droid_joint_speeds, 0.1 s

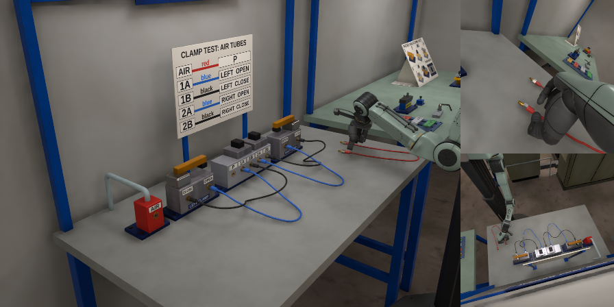R joints 84 7 107 -30 -89 61, 43 -519 31, 8 -12 -99, -86 -52 0, 10, tips 22 35 128, 23 77 130, 8 52 89, -13 49 80. Torso joints 699. Base. Camera 1400 509 689, -54 -75 -38, -80 59 -2

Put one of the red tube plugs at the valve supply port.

[0.00, 0.00, 0.01, 0.00, 0.00, 0.00, 0.91, 0.000, 0.000, 0.000, 0.000, 0.000, 0.000, 0.000, 0.000, 0.000, 0.000, 0.000, 0.000, 0.000, 0.000, 0.000, 0.00]
